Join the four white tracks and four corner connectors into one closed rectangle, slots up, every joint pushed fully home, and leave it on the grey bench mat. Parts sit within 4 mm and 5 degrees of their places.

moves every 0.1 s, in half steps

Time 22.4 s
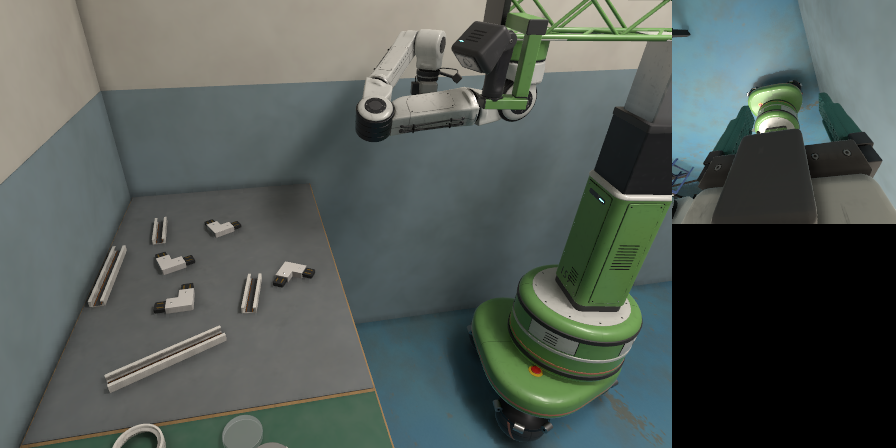C531 R571610583500600500500500600094e527588523

hold
R500494500
R500482500e500482500
R500466500e500466500
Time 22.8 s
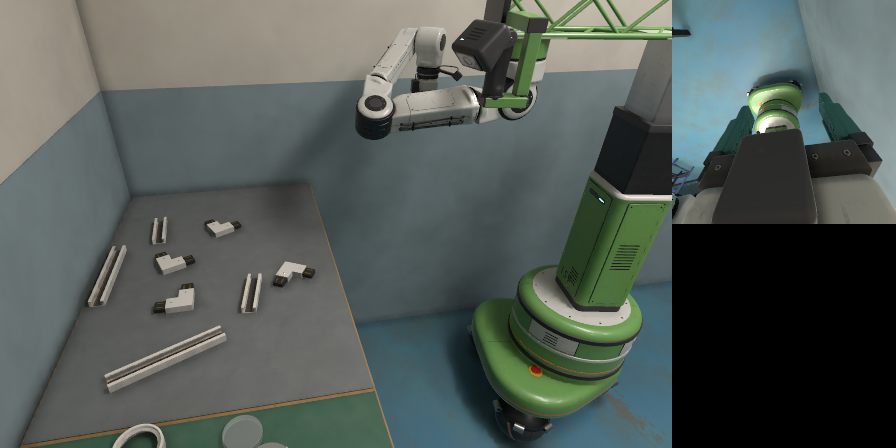C531 R571608583500600500500500600094e527587524

R500452500e499454502
R500454500e499456502
R502460501e499462502
R502462501e500462500
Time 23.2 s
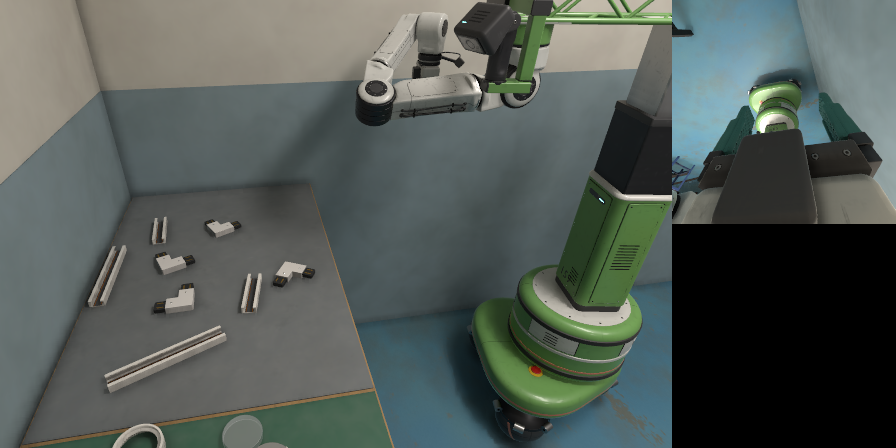C531 R571598583500600500500500600094e527578524

R500460500e501458498
R500456500e501458498
R500462500e501462498
R500478500e502476496
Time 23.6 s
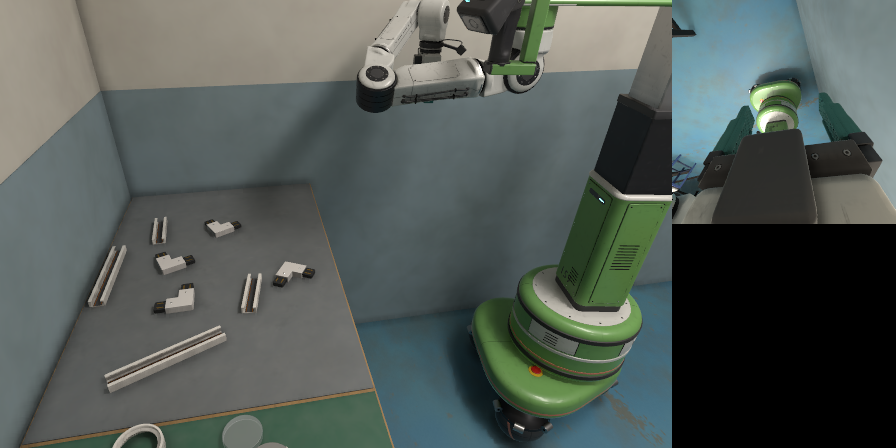C531 R571590583500600500500500600094e527569524

hold
hold
hold
hold
hold
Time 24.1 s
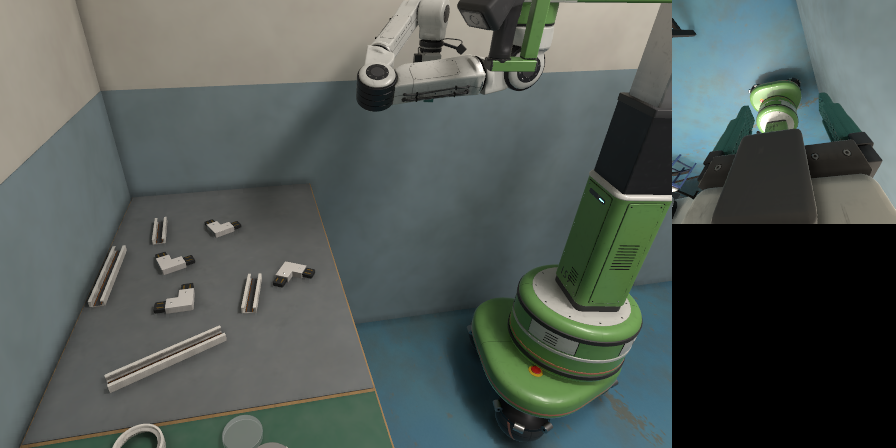C531 R571590583500600500500500600094e527568523

R487510490500512500462e506502470
R468524478500524500500e518502438
R444540463500540500500e533498390
R429554452500554500500e550484371
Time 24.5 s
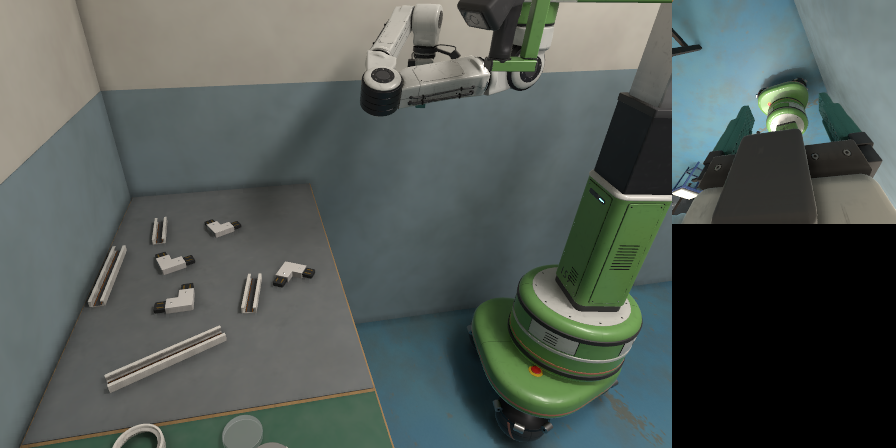C531 R564595579500600500517500599094e531568511

R420562443500562500500e561472365
R416564442502564501500e567456381
R413566440502566501500e565476402
R409568439501568503500e557514429
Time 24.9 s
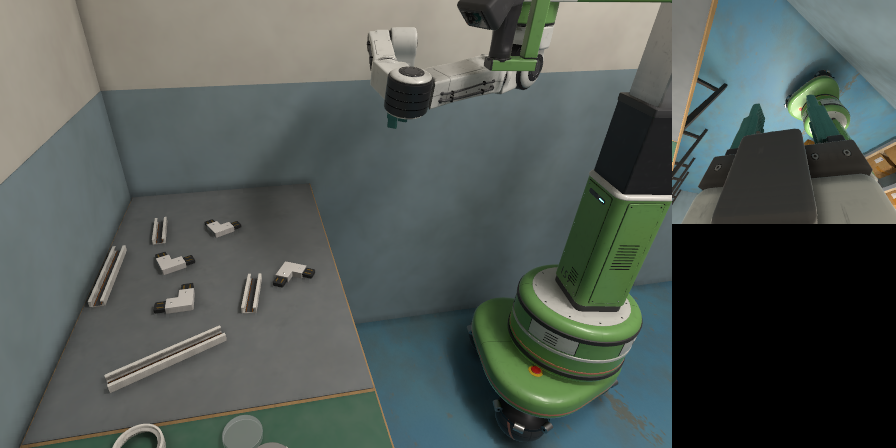C531 R546609567501600500559500581058e544562485

R409570439499570502500e548538449
R409568439499570502500e542534459
R409570439500570500500e533524469
R408570440502570501500
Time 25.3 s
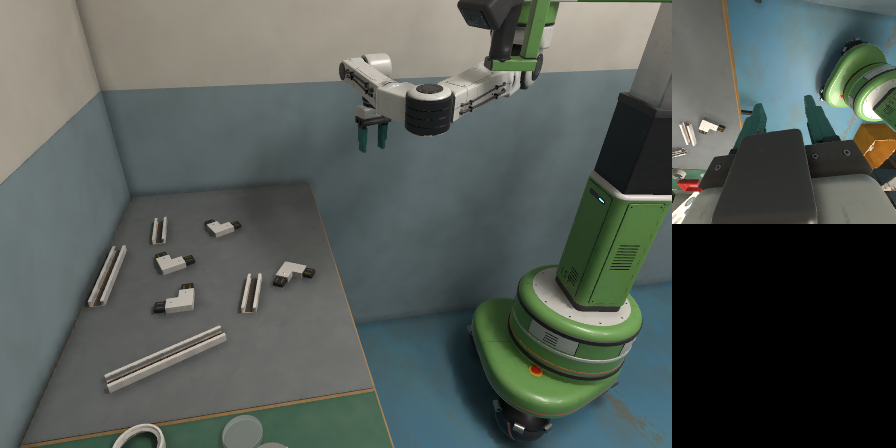C531 R527624554501600500591499542056e553569476

R408568440501570503500
R408568440501570503500e512534498
R408570440499570502500
R410570441499570502500
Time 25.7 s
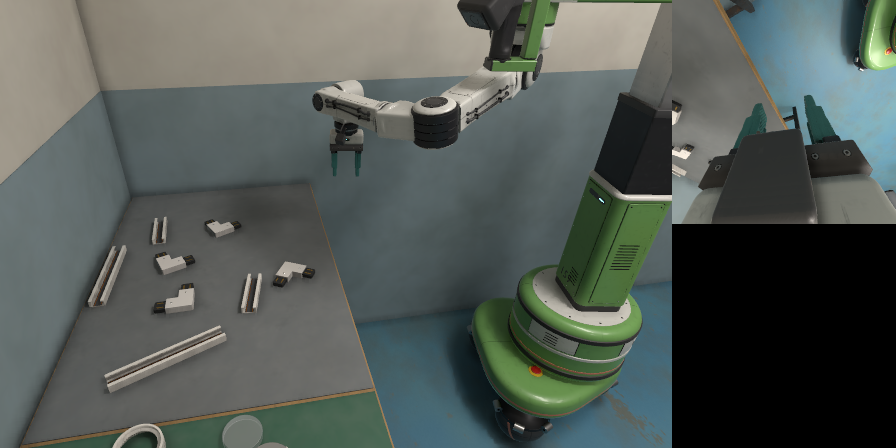C531 R507639541501600500600499493056e556575474

R407570442499570502500
R407570444502570501500
R407570442502570501500
R409568443501570503500
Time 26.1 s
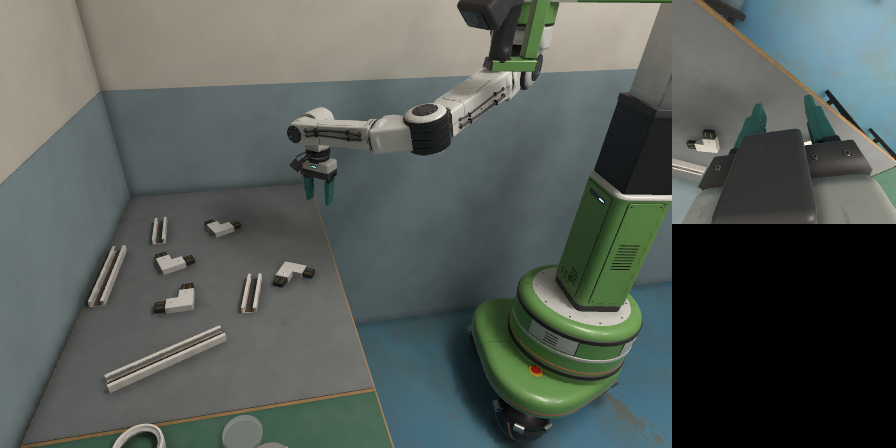C531 R488654527501600500584499445056e553581479

R408568445499570502500
R409568448499568502500
R425556457501556503500
R447538471501540503500
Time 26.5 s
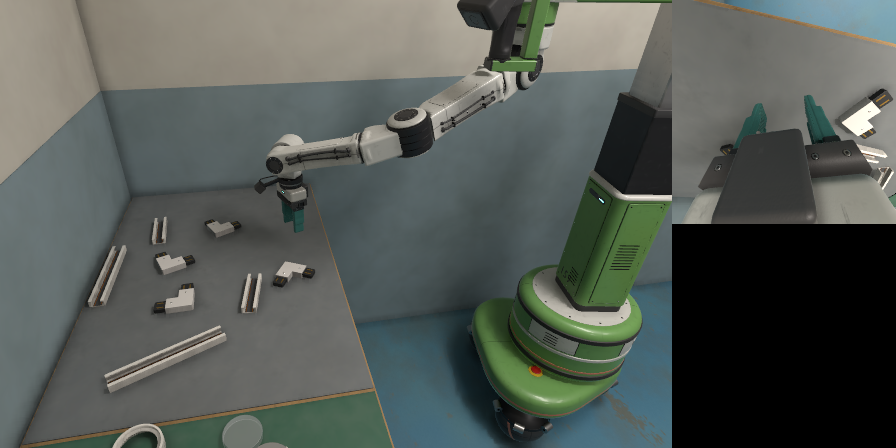C531 R470668515501600500550499413056e545586491

R469520486501524503500
hold
hold
hold
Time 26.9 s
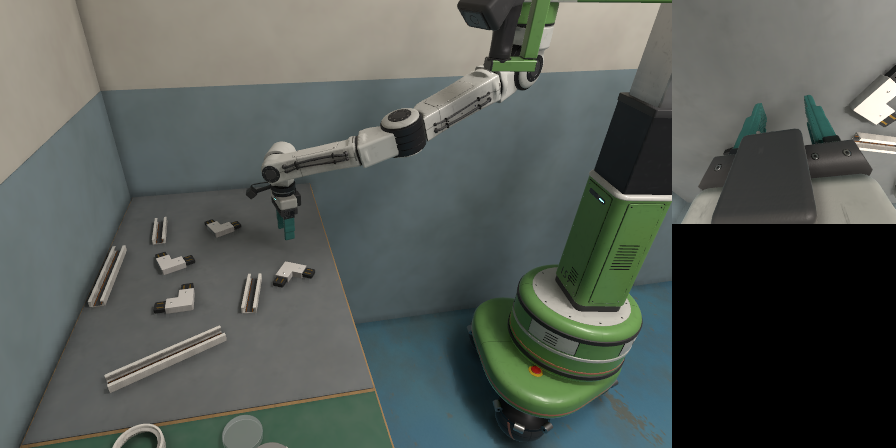C531 R466671513500600500540500409056e543588495

hold
hold
hold
R498498504
hold
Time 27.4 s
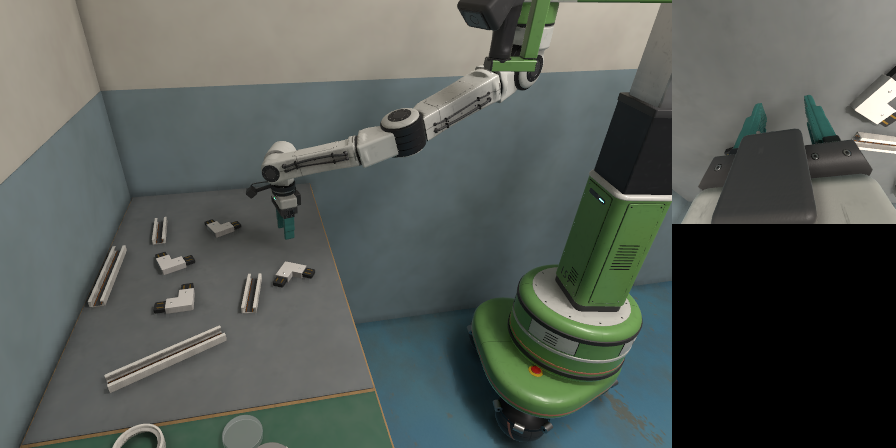C531 R466671514500600500541500409056e543588496

hold
hold
hold
B503502501
B506506502
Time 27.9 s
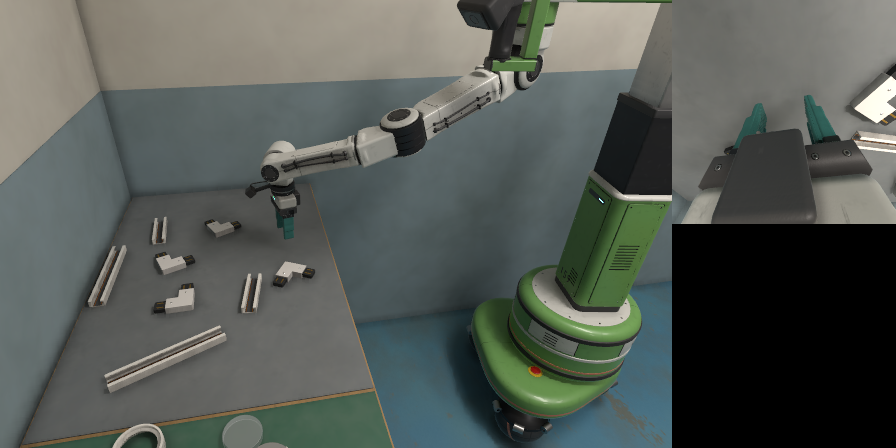C531 R465671513500600500541500409056e542588495

B510509504
B514512505
R500500500 B518515506
B521518508
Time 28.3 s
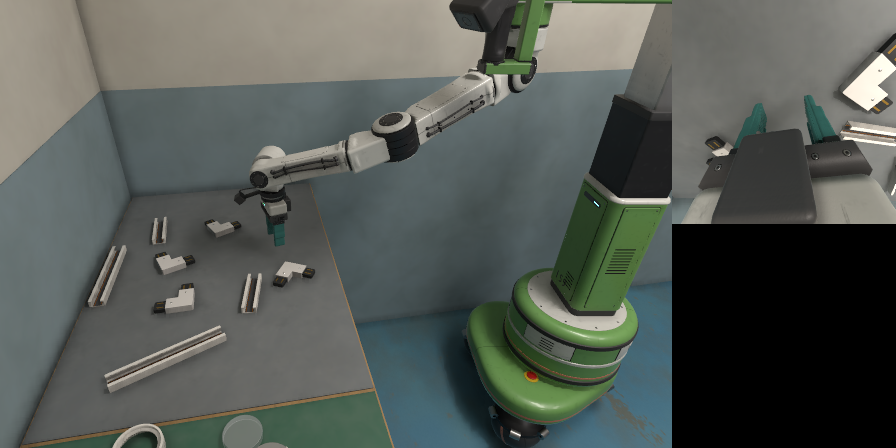C531 R459671503500600500542500409056e537588488

B524521509
B527523509
B530526511
B532528512
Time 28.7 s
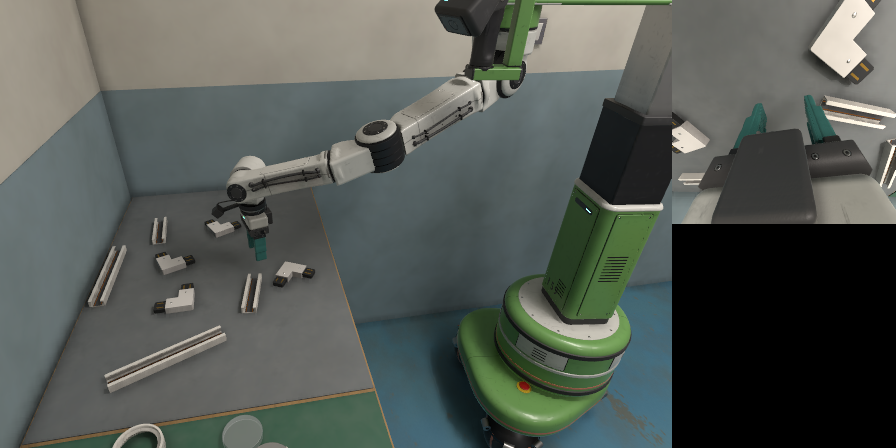C531 R448671484500600500545500411056e527588472

B534530512
B535531513
B536532513
B537532514
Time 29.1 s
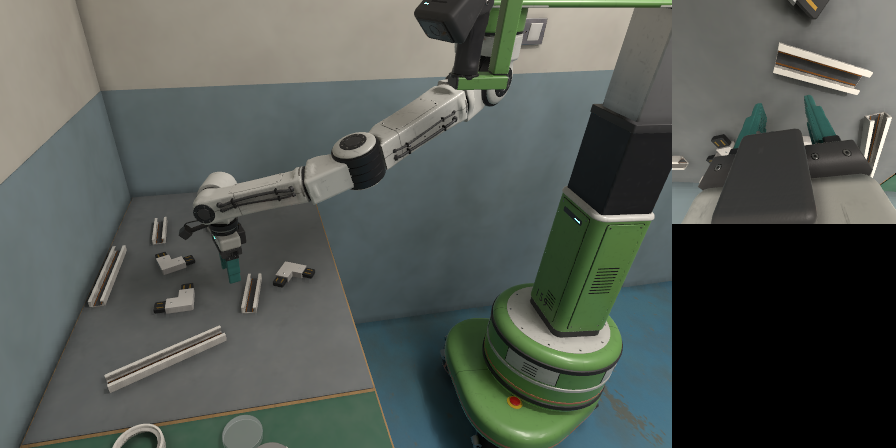C531 R435671461500600500549500413056e515588452

B538533514
B538533513
B537532513
B536531514
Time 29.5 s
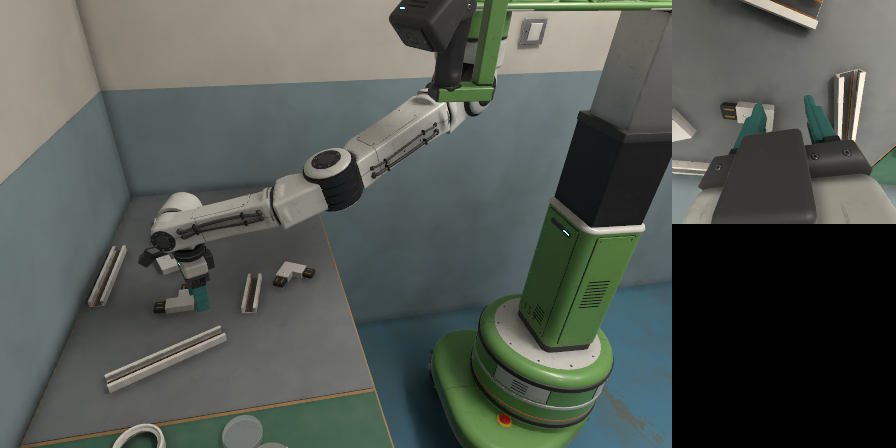C531 R422671435500600500552500415056e502588430

B534530513
B533529512
B531527511
B528524510
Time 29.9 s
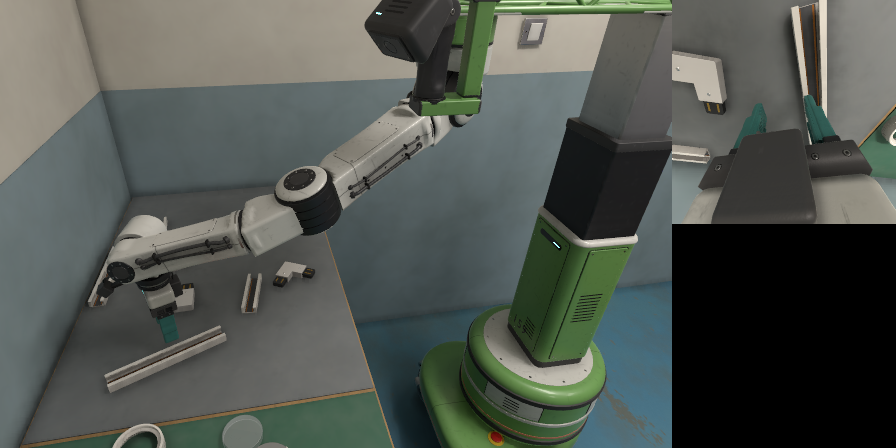C531 R412671413500600500555500417056e492588410

B525522509
B522519508
B519516507
B515513506
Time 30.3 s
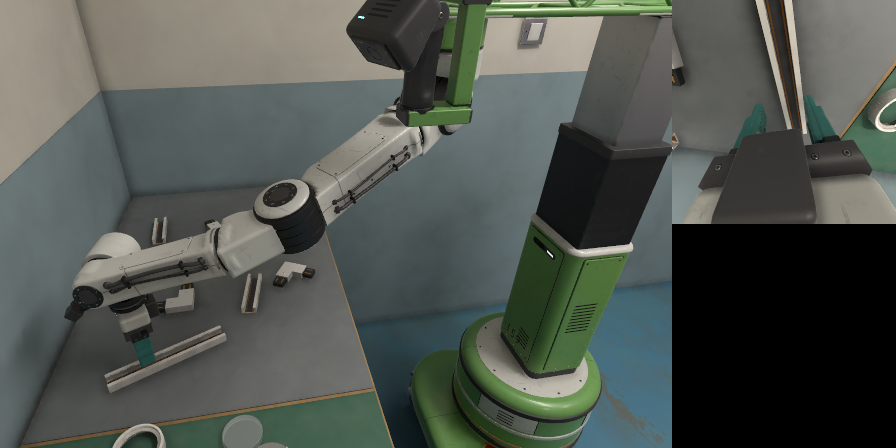C531 R406671398500600500557500418056e485588396

B512510504
B508507503
hold
hold
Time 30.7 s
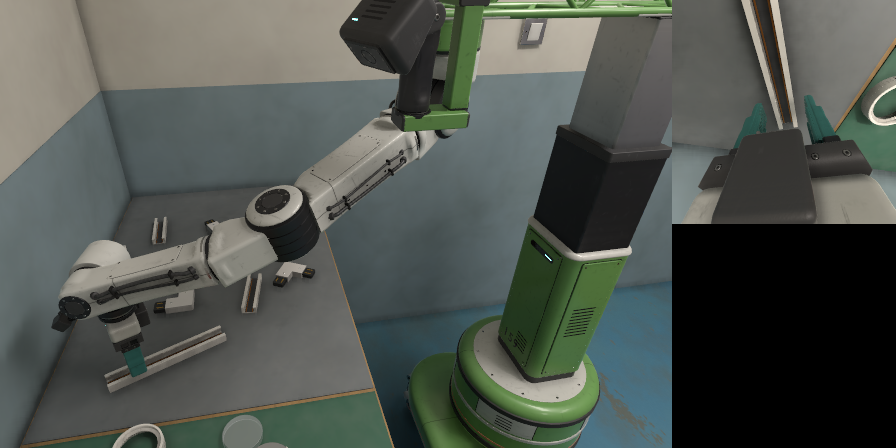C531 R404671393500600500558500418056e483588391

hold
hold
hold
R492496497
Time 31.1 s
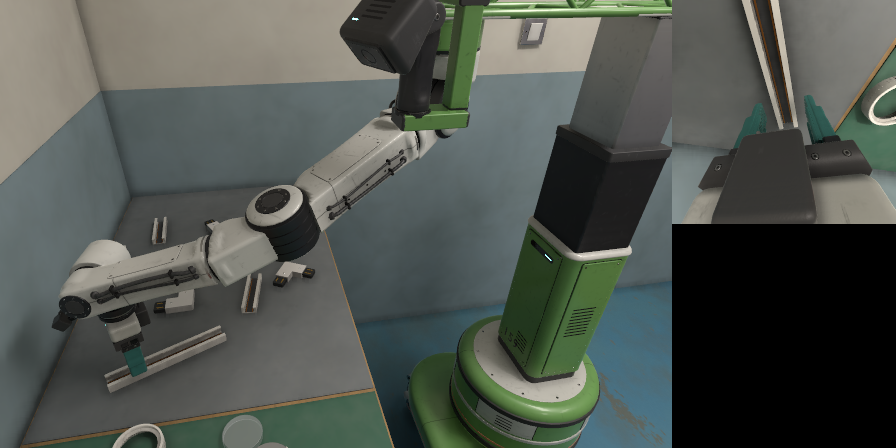C531 R404671393500600500558500418056e483588391

R485496497
R488508499
R496524499
R501536498
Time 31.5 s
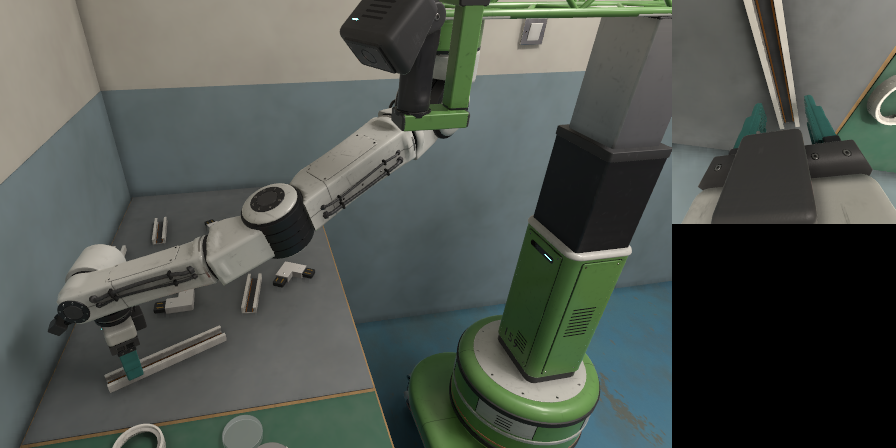C531 R402674393500600500558500419056e481589394

R500538500500500500468
R500528500
R500516500
hold
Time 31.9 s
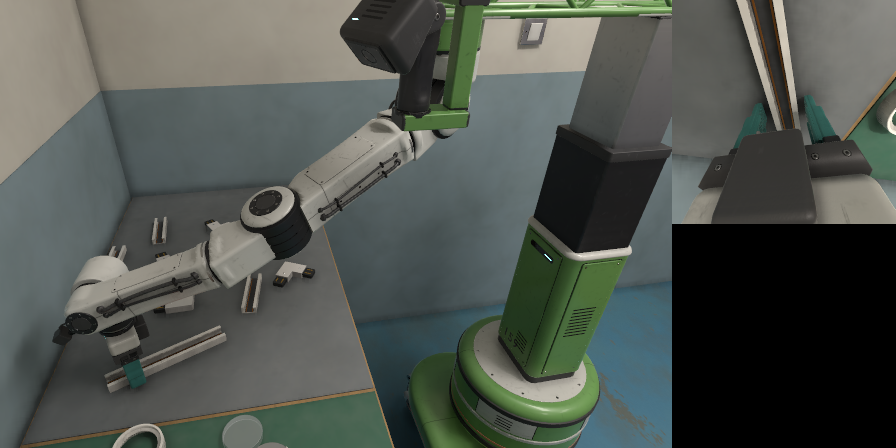C531 R402679393500600501558500419055e480592397

hold
hold
R500500500500500500460
R500500500500500500465
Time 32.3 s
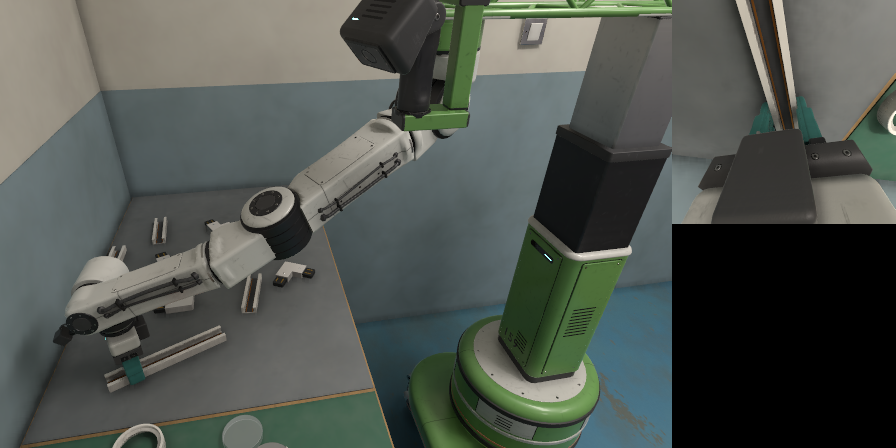C531 R402679393500600500558500419035e480592398

hold
hold
R500476500
R501454508
R509450540500504500500
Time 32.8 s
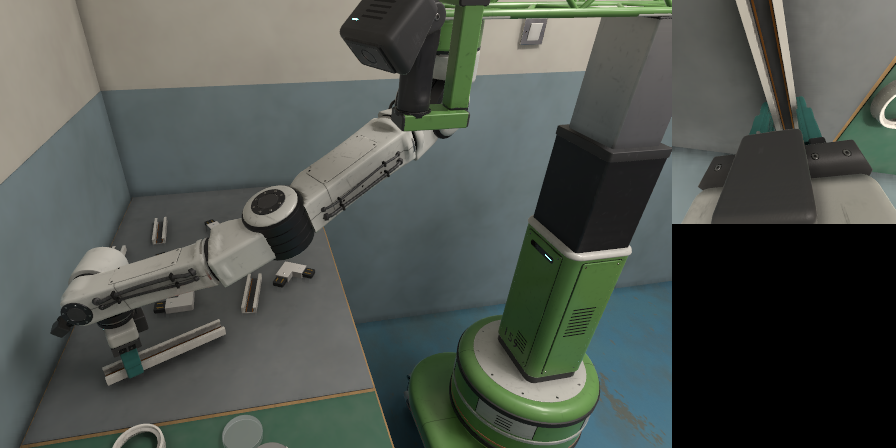C531 R402673394499600500558500418035e481590395

R516464582500510500500e513482475
R523480614501512498500e505490489
R526492628501514498500e496498502
R527498633501514498500e488504514
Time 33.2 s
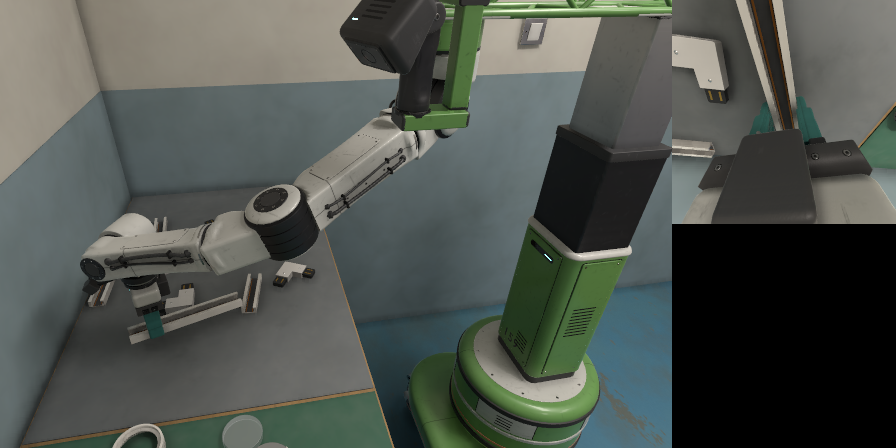C531 R407670418499600500550500413035e483588392

R527498633501514498500e481506523
R525498635501514498500e474504533
R527500633501516498500e473508539
R525498632500516500500e468506546
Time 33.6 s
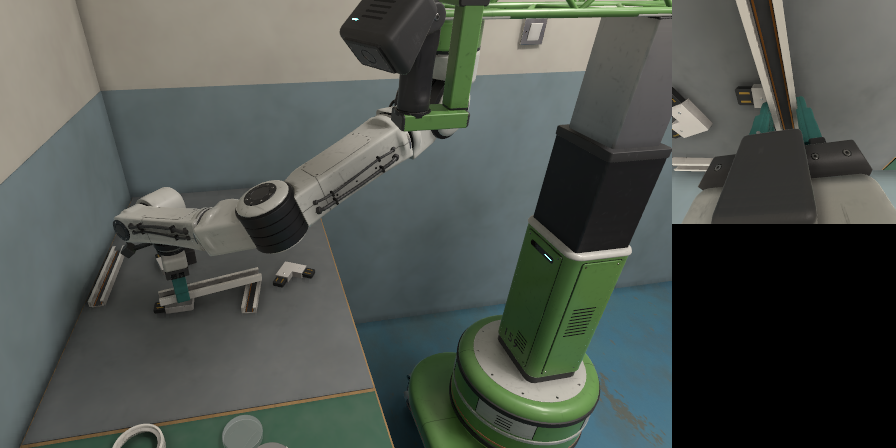C531 R413670446500600500540500409035e478589398

R525498632500514500500e465504554
R526498630501514498500e462504561
R525498625501514498500e465506564
R519498599501512498500e474508555
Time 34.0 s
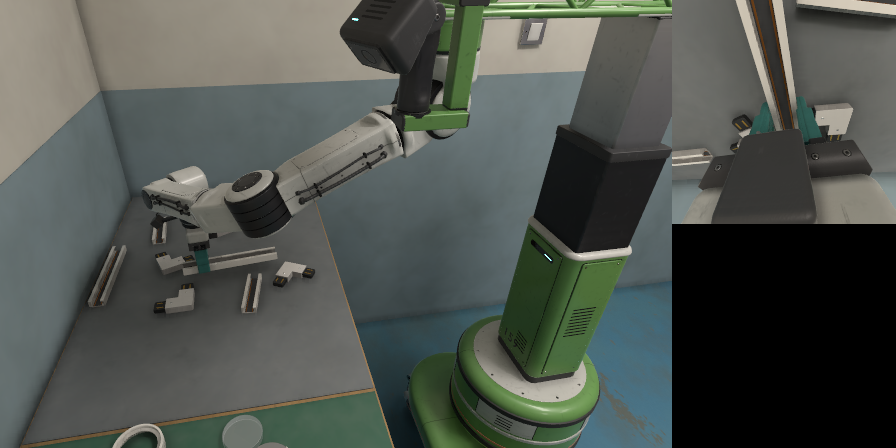C531 R418670473500600500531500405035e471590410

R515500566e483504539
R507500532
R502498511502502501500
hold
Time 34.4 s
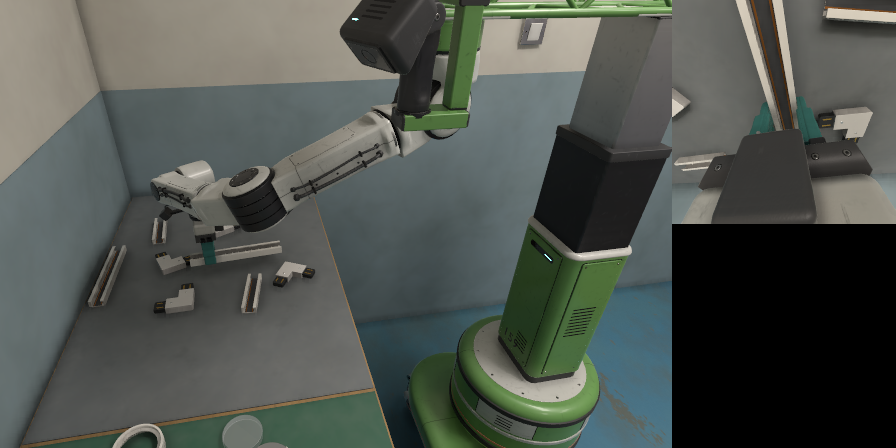C531 R419670479500600501529501404035e468591415

hold
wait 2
R501500498
hold
R501500498
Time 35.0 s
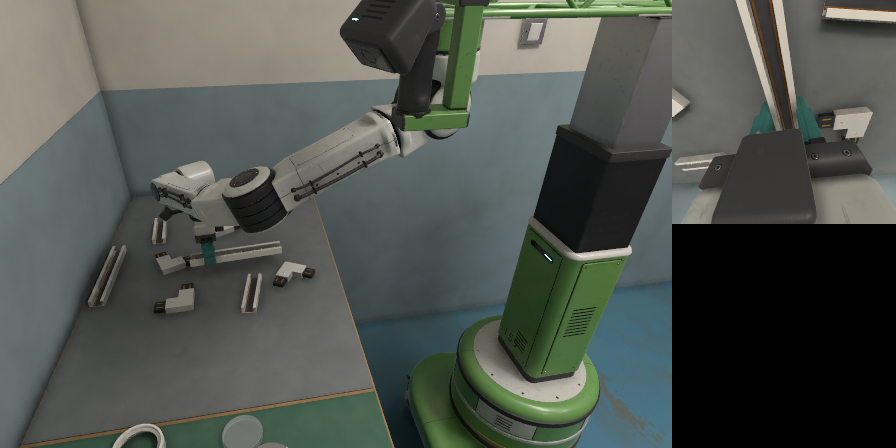C531 R420670479500600501529501404035e469591415

R501498498
hold
hold
R500510500498500499500
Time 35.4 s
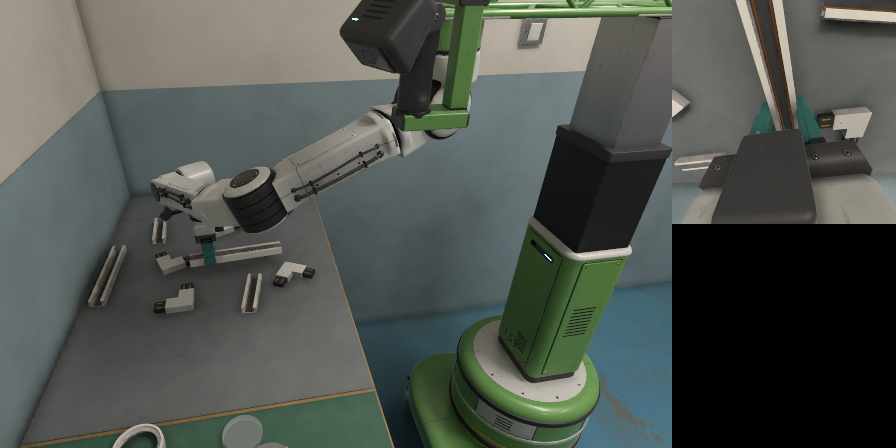C531 R420670478500600501529501404035e469591415

R500522500
R500534500
R500538500
R502530501
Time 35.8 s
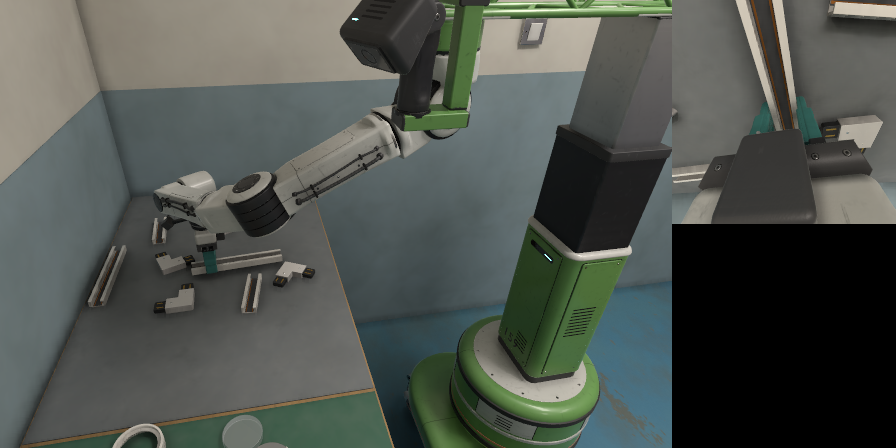C531 R420678479500600500529500404035e469594417

R500516500
R500506500
R500502500
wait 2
R500500500500500500510
hold
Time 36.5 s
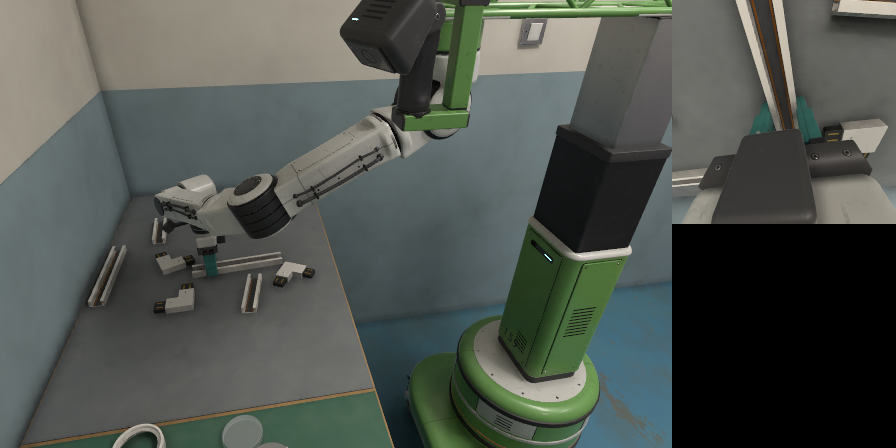C531 R419679479500600500529500404035e470595418

hold
hold
hold
hold
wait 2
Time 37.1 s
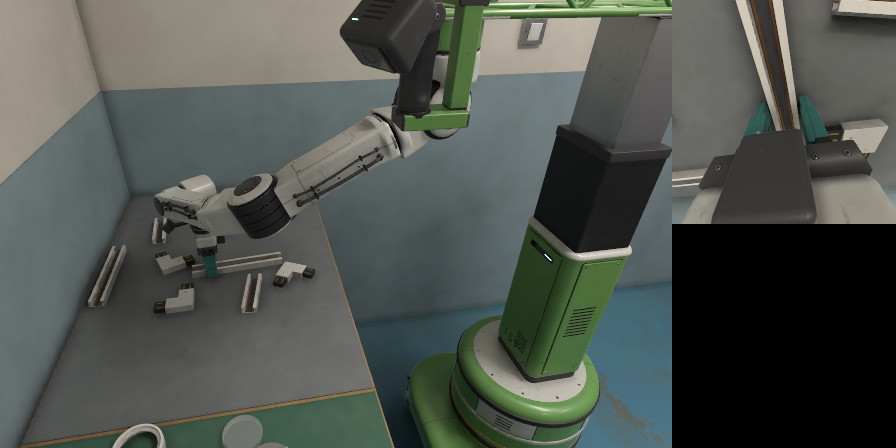C531 R419679479500600500529500404045e470596418

R500474500500500500511
R501450506500498500500
R500444532500492500500e483472510
R499454565500486500500e473474539
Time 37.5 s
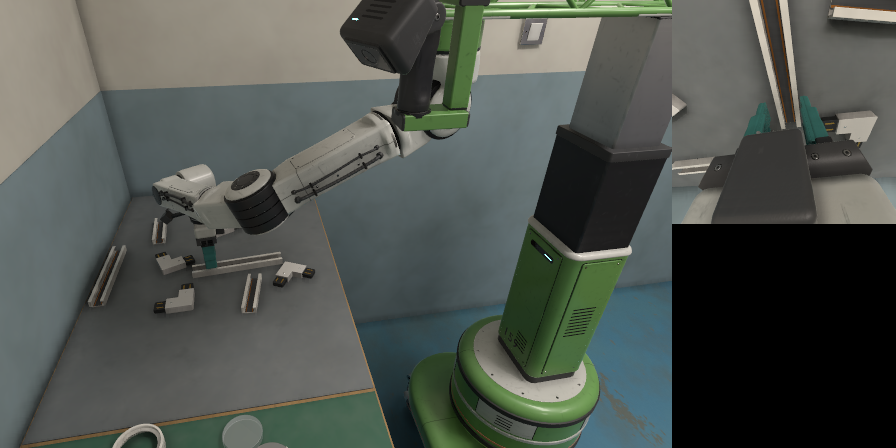C531 R419672481500600500531500405047e468592418

R499472597500480500500e468484570
R498488615500476500500
R499498624500474500500
R497500623500474500500
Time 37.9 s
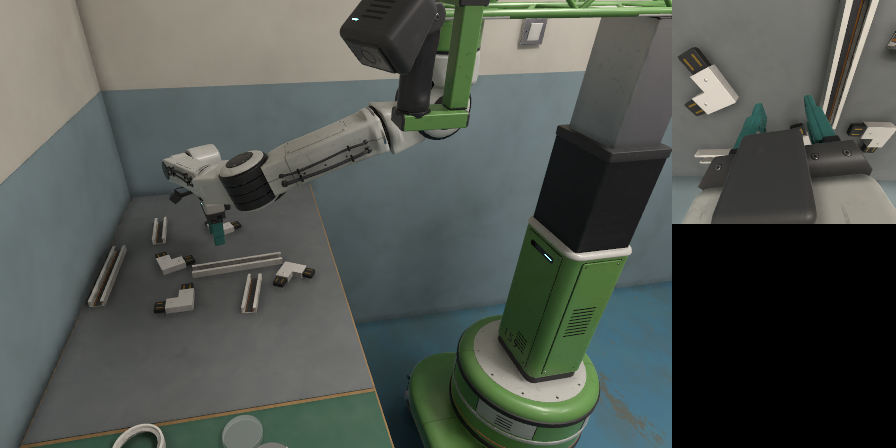C531 R419668504500600500546500411056e462590436

R497500620500474500500
R499500614500476500500
R499500589500480503500e499490589
R499500558500486503500
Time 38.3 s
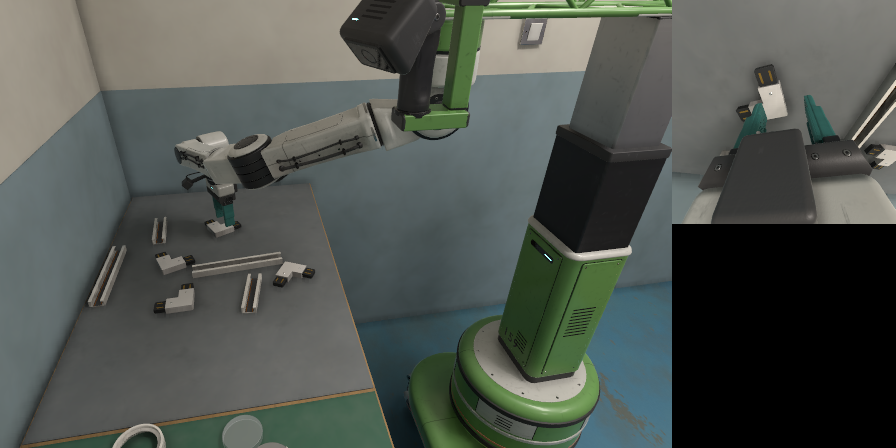C531 R419668527501600500561500421056e461590459

R498498528
hold
hold
hold
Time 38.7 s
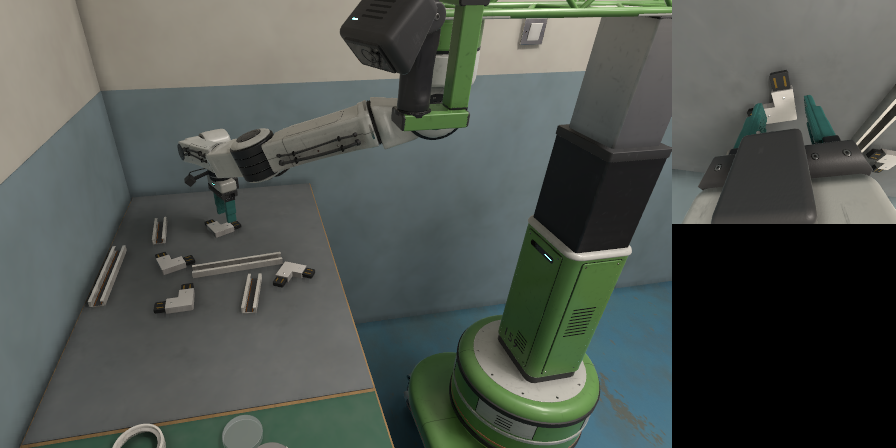C531 R419668530500600500563500422056e462589463

R500518500
R499538502
R500548503
R502544501500500500468
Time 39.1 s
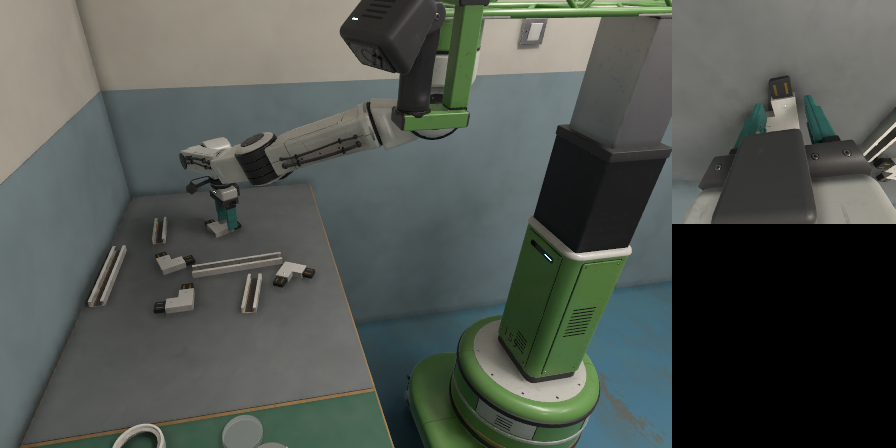C531 R419676531500600500563500422056e463593465

R500532500
R500518500
hold
R500502500
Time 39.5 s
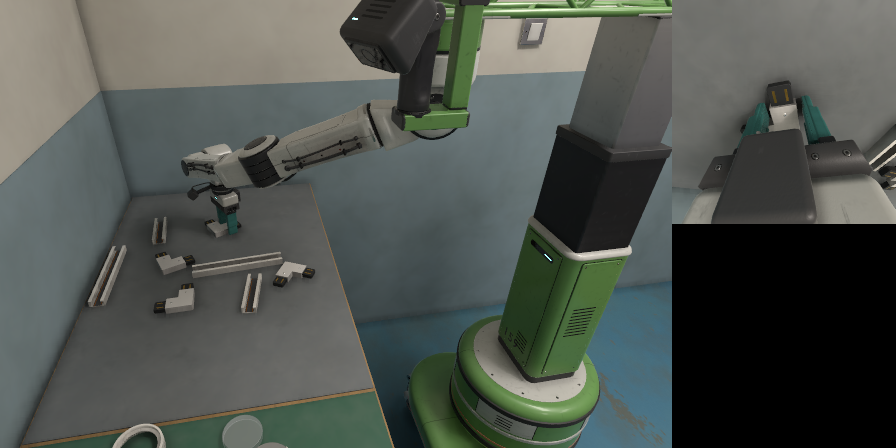C531 R419679531500600500563500422044e464595467

R500500500500500500460
R500500500500500500460
hold
hold
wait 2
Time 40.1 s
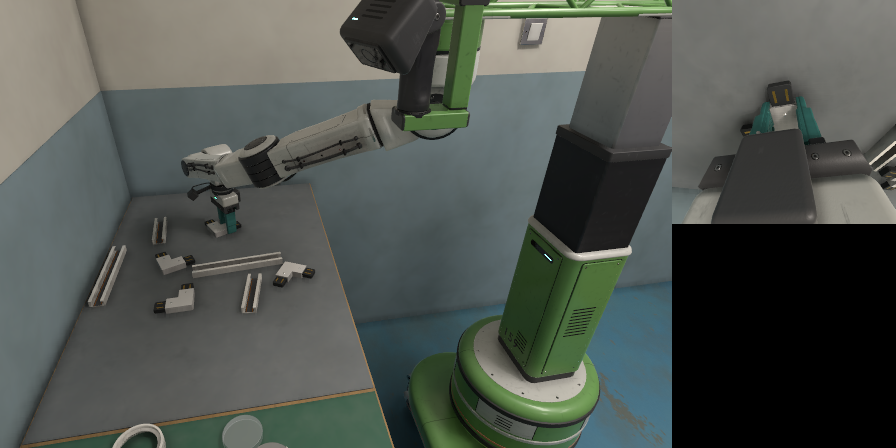C531 R419680531500600500563500422034e465595467

R500474500
R507452497500498500500
R539450486500480500500
R577468473500462500500e491498418
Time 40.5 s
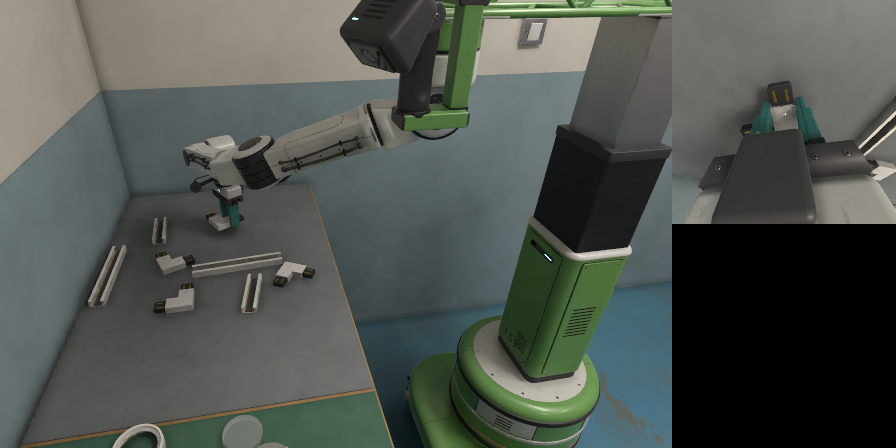C531 R424672529499600500570501429034e463593461

R604484463501448498500e499508407
R617494458500440497500e510522412
R623500457500438497500e521534422
R623500457500436497500e526536431
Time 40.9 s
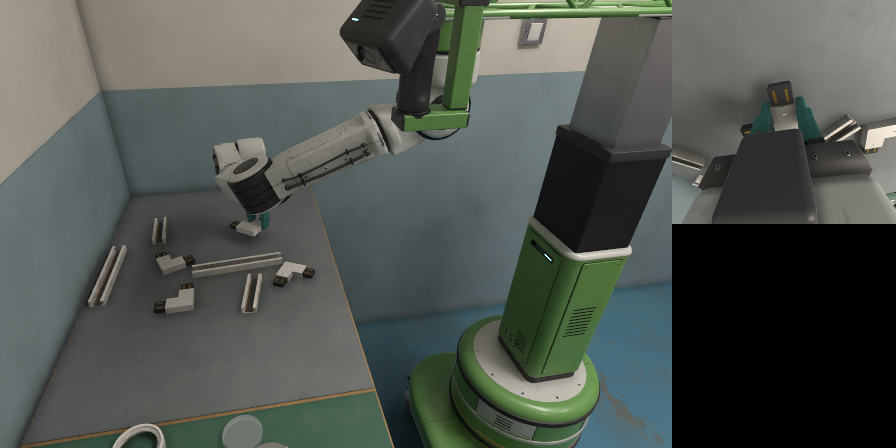C531 R448670520499600501593501464034e464597442

R624500455500436497500
R626500456498436499500
R625502458498438499500
R617500462500442497500
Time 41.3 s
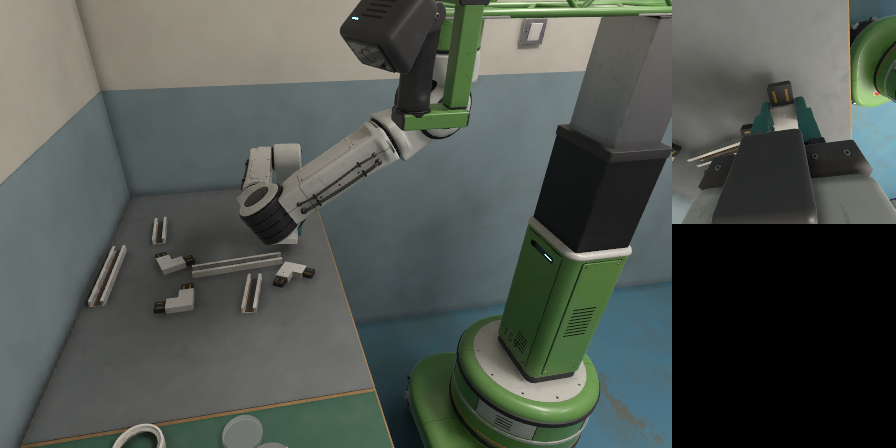C531 R474670511499600501600501509034e472606429

R591500468500454497500e535536471
R561500479498468499500
R531500490498484499500
R512500496
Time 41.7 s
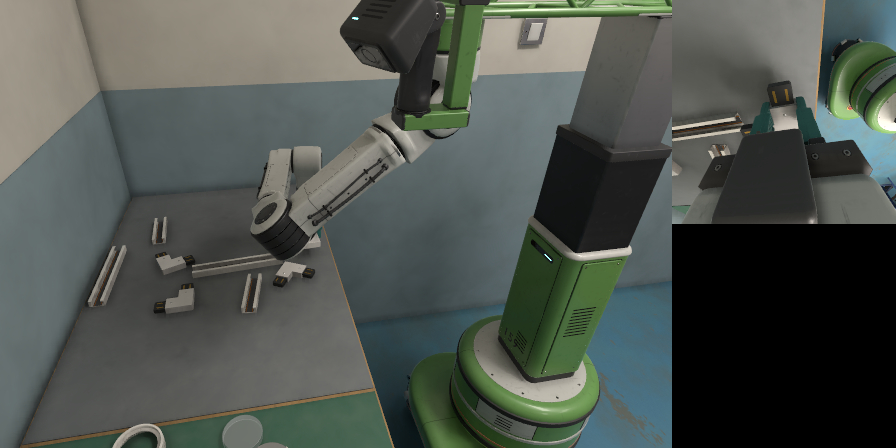C531 R484670507500600500596500528034e477612424

hold
hold
R496512499
R492526497
R487538494
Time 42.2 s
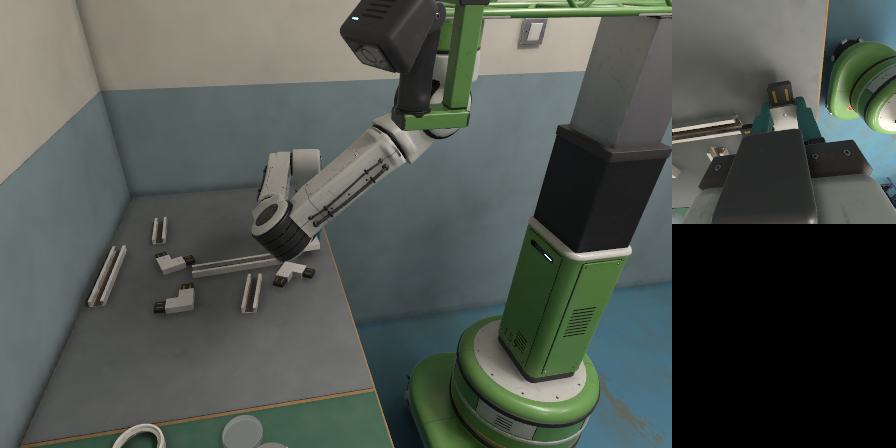C531 R484673506500600500596500528034e478613424

R485542494
R485530497
R488516496
R486506495
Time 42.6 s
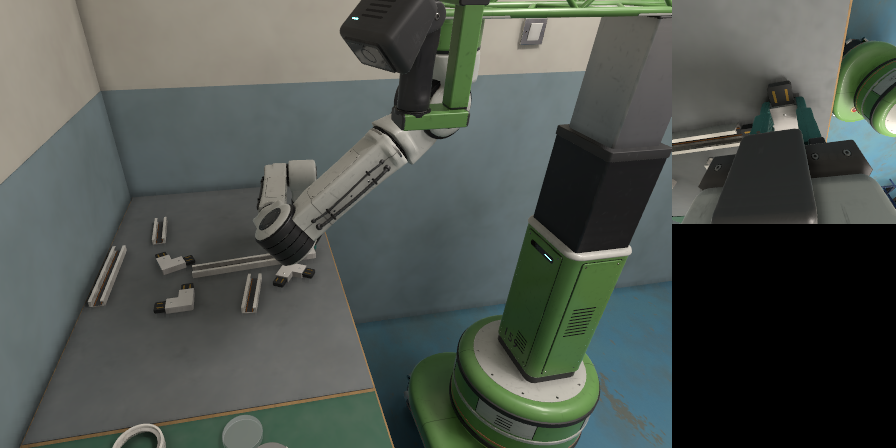C531 R481680505500600500596500528034e480614423

R485500494
R480500493
R479500492
R476500493
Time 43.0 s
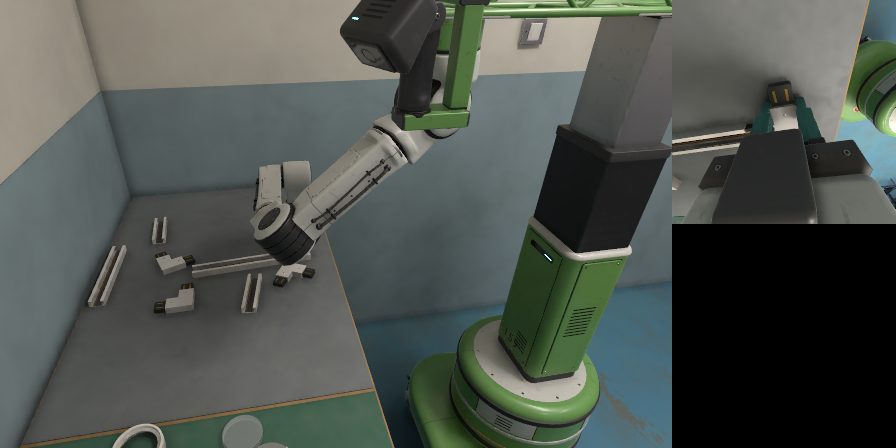C531 R477680504500600500596500528034e479613422

R477498494
R483498496
R490498498
hold
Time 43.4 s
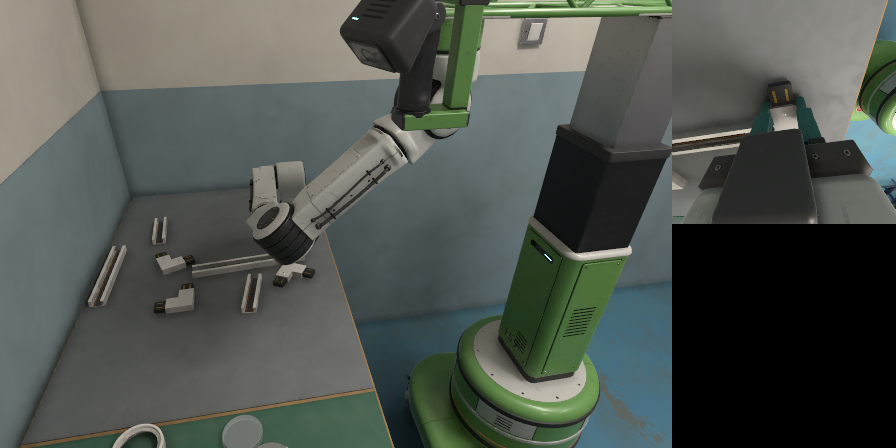C531 R473680503500600500596500528034e479612421

R498500499
hold
hold
R500498500500500500511
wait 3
